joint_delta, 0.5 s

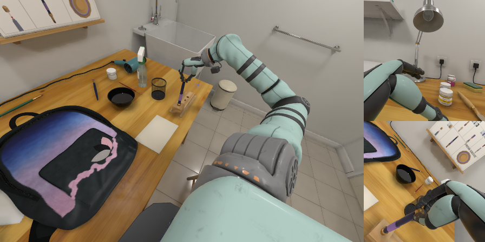R joints -29 75 55 108 120 -76 5, 389 -524 212, 10 4 -99, 96 24 11, 4, tips 13 30 104, 20 46 105, 5 46 105. L joints -48 52 24 124 46 16 58, 341 449 119, 74 -52 -43, -67 -62 -41, 81, tips 13 10 103, 18 -89 104, 3 -89 105. Torso joints 171. Base. Head -55 43. Camera 150 -68 533, 26 -60 -76, -80 -57 18

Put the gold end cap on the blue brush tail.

R502497495500496504497496t501511497i498494498m500495498 B500500500 E500500
